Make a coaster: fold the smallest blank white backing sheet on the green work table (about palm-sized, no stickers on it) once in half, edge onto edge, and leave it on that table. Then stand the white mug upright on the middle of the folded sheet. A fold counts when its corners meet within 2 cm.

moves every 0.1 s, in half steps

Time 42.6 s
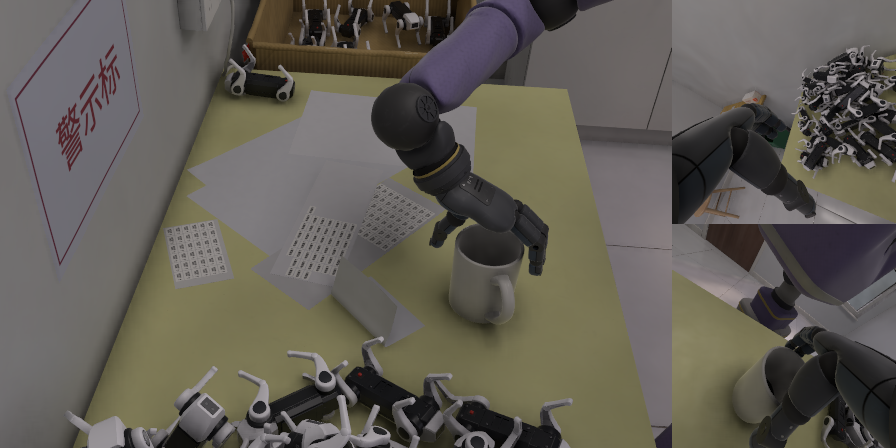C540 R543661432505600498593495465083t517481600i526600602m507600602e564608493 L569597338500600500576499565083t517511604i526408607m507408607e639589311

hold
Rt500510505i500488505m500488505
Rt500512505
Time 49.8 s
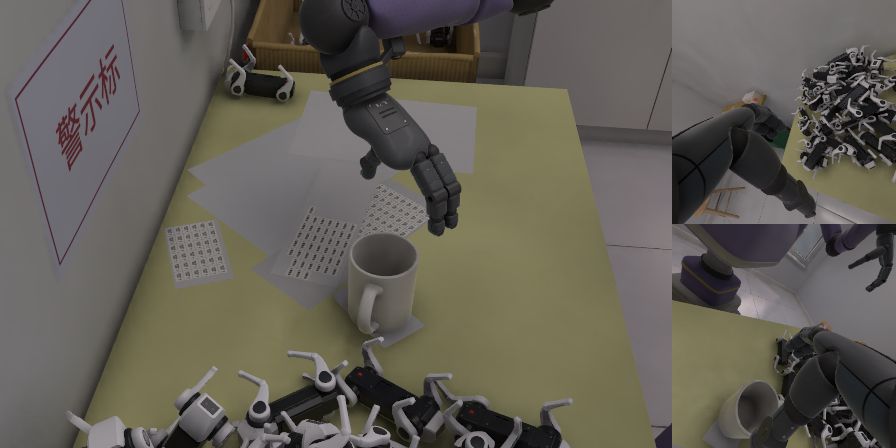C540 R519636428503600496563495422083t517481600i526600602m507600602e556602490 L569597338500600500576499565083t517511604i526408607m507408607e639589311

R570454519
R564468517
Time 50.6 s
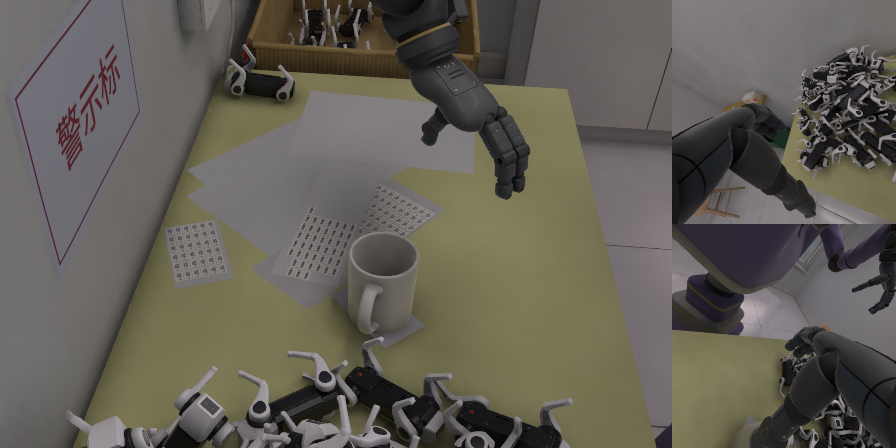C540 R534629432503600496563495422083t517481600i526600602m507600602e564598504 L569597338500600500576499565083t517511604i526408607m507408607e639589311

hold
hold
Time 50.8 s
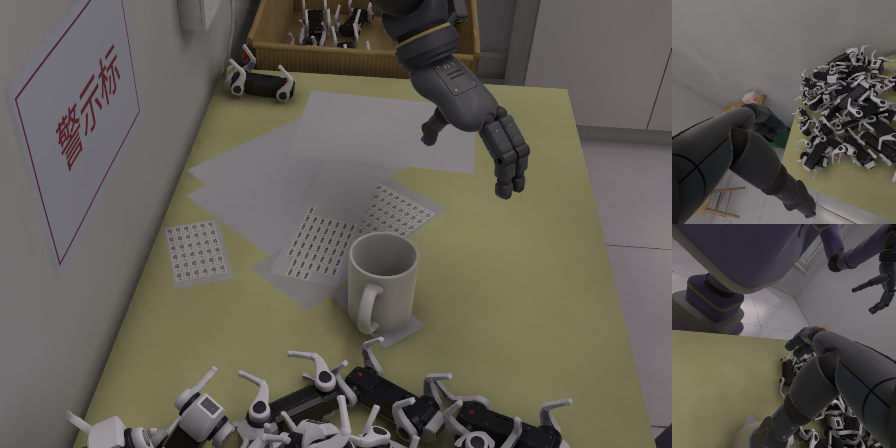C540 R534629432503600496563495422083t517481600i526600602m507600602e564598504 L569597338500600500576499565083t517511604i526408607m507408607e639589311

hold
hold
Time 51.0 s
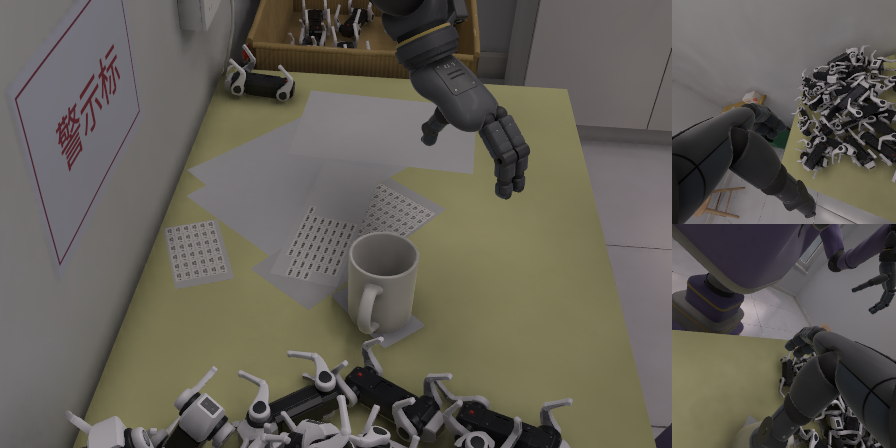C540 R534629432503600496563495422083t517481600i526600602m507600602e564598504 L569597338500600500576499565083t517511604i526408607m507408607e639589311

hold
hold
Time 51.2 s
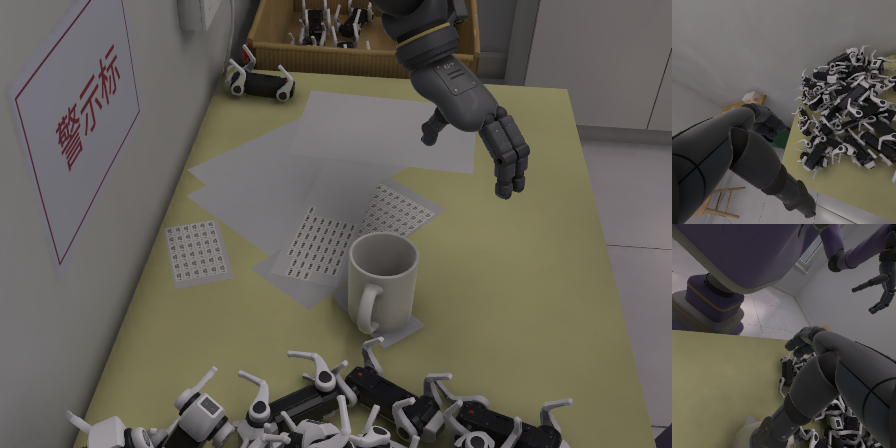C540 R534629432503600496563495422083t517481600i526600602m507600602e564598504 L569597338500600500576499565083t517511604i526408607m507408607e639589311

done
